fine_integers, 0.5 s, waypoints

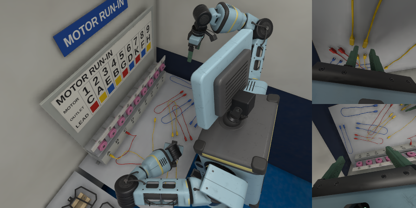R 381 -318 1292, 0 0 -100, 0 100 0, 110. L 292 40 843, 14 -47 -87, 96 29 0, 30. Base. Camera 191 444 1910, 28 -49 -83, -87 -48 -1
38150,-31847,129187,7,31416,-1,11000,29167,4026,84261,16082,21627,-4236,2994,0,0,0

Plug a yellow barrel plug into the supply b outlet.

38154,-31846,129194,6,31414,0,11000,29208,4032,81507,15886,21684,-4297,2994,23,0,0
